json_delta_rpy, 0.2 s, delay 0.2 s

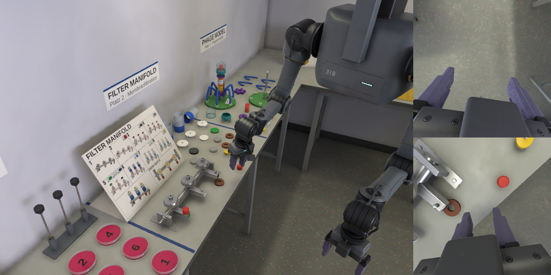R 359 -253 81, -1 -18 -98, -97 22 -3, 37. L 438 275 62, 0 0 -100, 0 -100 0, 94. Base. Camera 1116 437 904, -54 -63 -56, -76 65 0

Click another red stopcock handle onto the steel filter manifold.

{"right": {"position": {"x": -42.8, "y": -17.9, "z": -6.0}, "rotation": {"roll": -0.5, "pitch": 0.4, "yaw": -5.6}}}
